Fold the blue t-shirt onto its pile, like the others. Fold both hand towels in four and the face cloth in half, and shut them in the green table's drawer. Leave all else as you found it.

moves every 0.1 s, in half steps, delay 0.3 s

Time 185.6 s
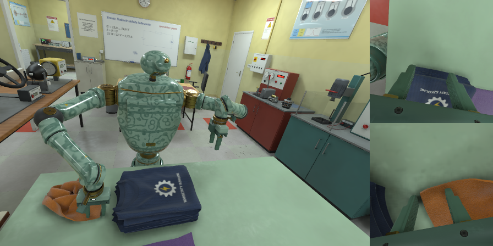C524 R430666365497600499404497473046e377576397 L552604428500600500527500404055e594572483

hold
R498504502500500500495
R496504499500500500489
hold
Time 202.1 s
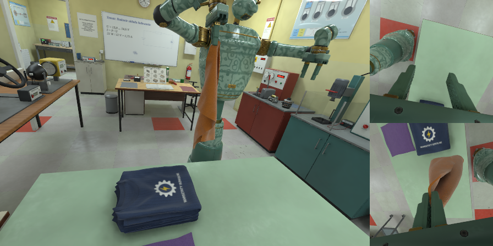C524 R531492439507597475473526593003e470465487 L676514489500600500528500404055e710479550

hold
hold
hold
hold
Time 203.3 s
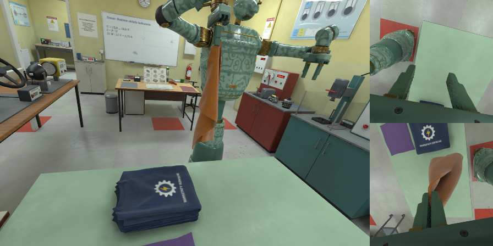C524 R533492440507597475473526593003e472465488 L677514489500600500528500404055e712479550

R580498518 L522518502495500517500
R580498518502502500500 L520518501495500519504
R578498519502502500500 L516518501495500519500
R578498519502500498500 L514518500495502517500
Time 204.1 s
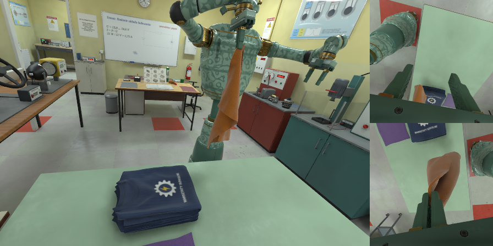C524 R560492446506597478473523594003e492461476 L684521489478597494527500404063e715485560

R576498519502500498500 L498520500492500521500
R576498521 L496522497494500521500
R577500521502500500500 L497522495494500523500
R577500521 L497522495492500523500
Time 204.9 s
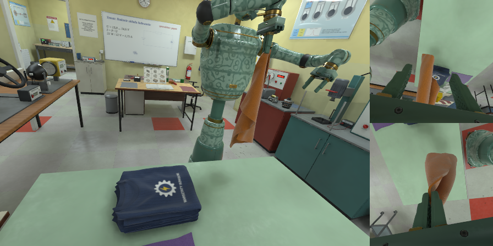C524 R594492453505598482473519594003e522458470 L685530488450585486527500404066e715492568

R560500518500500500500 L497520495493500517500
R544500514 L499514496496498513500
R521498508
L496500499500500502500
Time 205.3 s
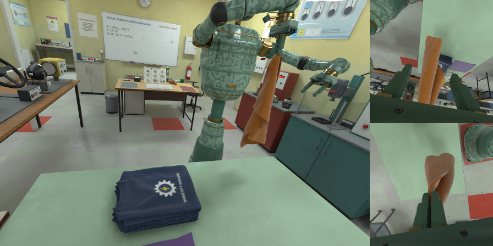C524 R610492458505598483473518595003e538457472 L684535487437575482527500404066e715496569

R498498500 L496498501
hold
hold
R500500502502502500500
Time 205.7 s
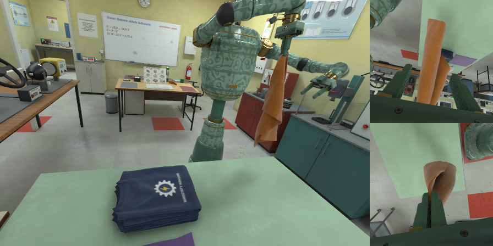C524 R616492459505598483473518595003e544456473 L684537486432571480528500404066e714497569

hold
hold
hold
hold
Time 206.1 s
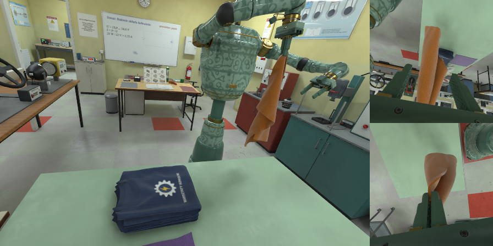C524 R616492459505598483473518595003e544456473 L684537486432571480527500404066e714497569

hold
hold
hold
hold
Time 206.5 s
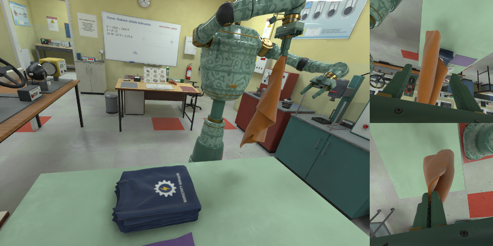C524 R616492459505598483474517595003e544456473 L684537486432571480527500404066e714497569

hold
hold
hold
hold
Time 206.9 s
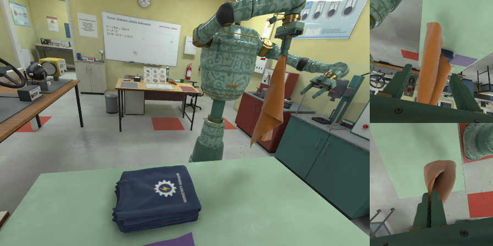C524 R616492459505598483473517595003e544456473 L684537486432571480527500404066e714497569

hold
hold
hold
hold
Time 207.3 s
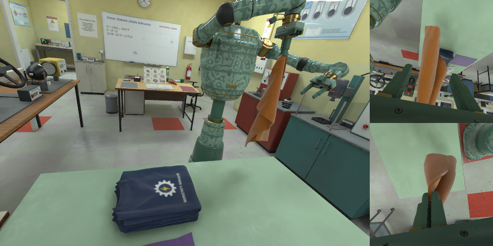C524 R616492459505598483473517595003e544456473 L684537486432571480527500404066e714497569

hold
hold
hold
hold
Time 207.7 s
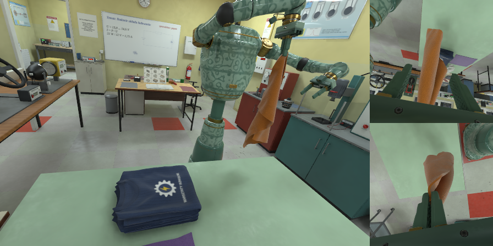C524 R616492459505598483473517595003e544456473 L684537486432571480527500404066e714497569

hold
hold
hold
hold
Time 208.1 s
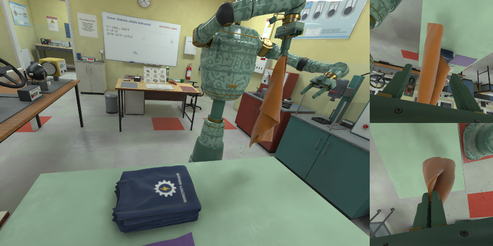C524 R616492459505598483473517595003e544456473 L684537486432571480527500404066e714497569

hold
hold
hold
hold
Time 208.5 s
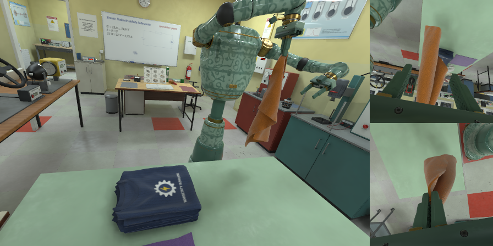C524 R616492459505598483473517595003e544456473 L684537486432571480527500404066e714497569

hold
hold
hold
hold
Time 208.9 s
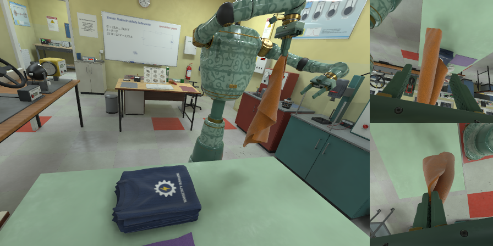C524 R616492459505598483473517595003e544456473 L684537486432571480527500404066e714497569

hold
hold
hold
hold
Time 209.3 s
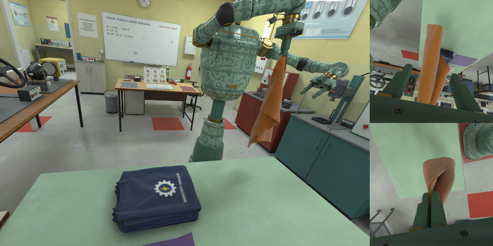C524 R616492459505598483473517595003e544456473 L684537486432571480527500404066e714497569

hold
hold
hold
hold
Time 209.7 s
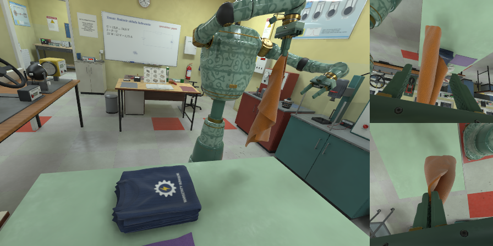C524 R616492459505598483473517595003e544456473 L684537486432571480527500404066e714497569

hold
hold
hold
hold
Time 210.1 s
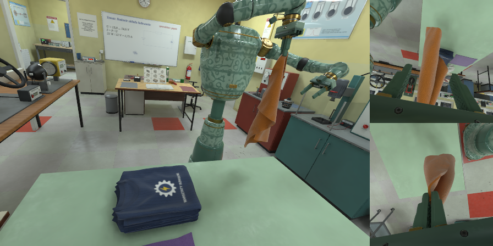C524 R616492459505598483473517595003e544456473 L684537486432571480527500404066e714497569

hold
hold
hold
hold
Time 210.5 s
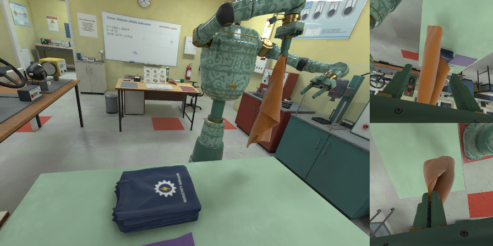C524 R616492459505598483473517595003e544456473 L684537486432571480527500404066e714497569

hold
hold
hold
hold
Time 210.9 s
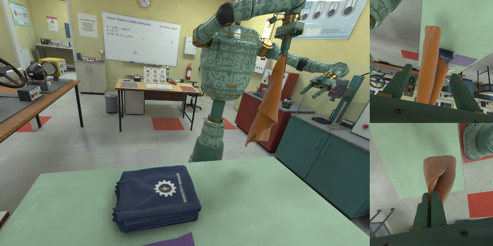C524 R616492459505598483473517595003e544456473 L684537486432571480527500404066e714497569

hold
hold
hold
hold
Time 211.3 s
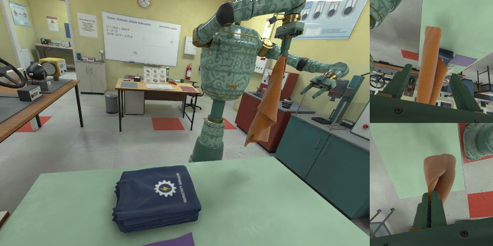C524 R616492459505598483473517595003e544456473 L684537486432571480527500404066e714497569

hold
hold
hold
hold
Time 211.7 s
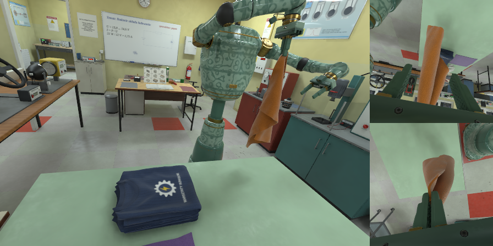C524 R616492459505598483473517595003e544456473 L684537486432571480527500404066e714497569

hold
hold
hold
hold
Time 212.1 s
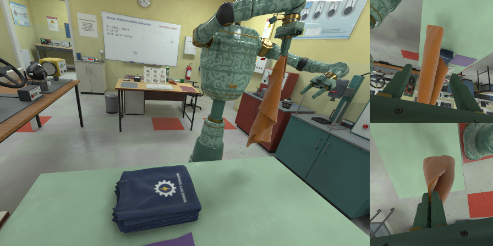C524 R616492459505598483473517595003e544456473 L684537486432571480527500404066e714497569

hold
hold
hold
hold
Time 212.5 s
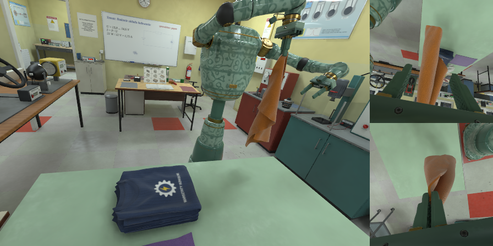C524 R616492459505598483473517595003e544456473 L684537486432571480527500404066e714497569

hold
hold
hold
hold
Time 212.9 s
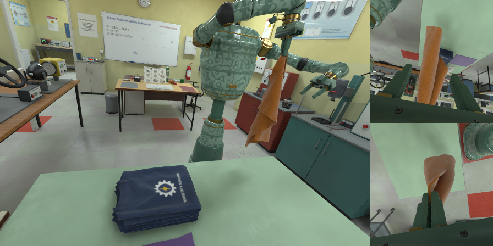C524 R616492459505598483473517595003e544456473 L684537486432571480527500404066e714497569

hold
hold
hold
hold
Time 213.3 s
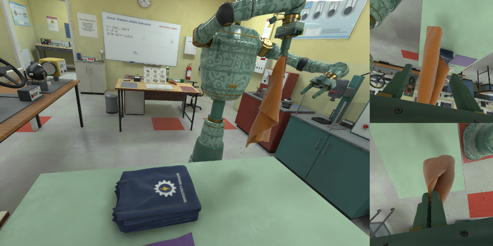C524 R616492459505598483473517595003e544456473 L684537486432571480527500404066e714497569

hold
hold
hold
hold
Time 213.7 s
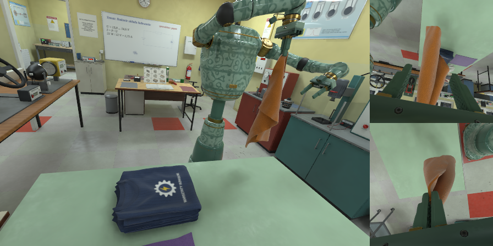C524 R616492459505598483473517595003e544456473 L684537486432571480527500404066e714497569

hold
hold
hold
hold
hold
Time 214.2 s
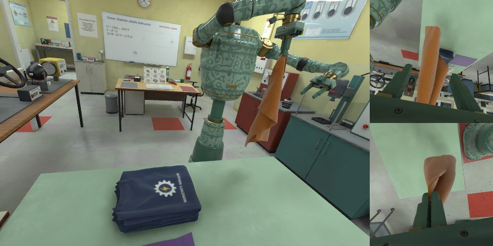C524 R616492459505598483473517595003e544456473 L684537486432571480527500404066e714497569

hold
hold
hold
hold
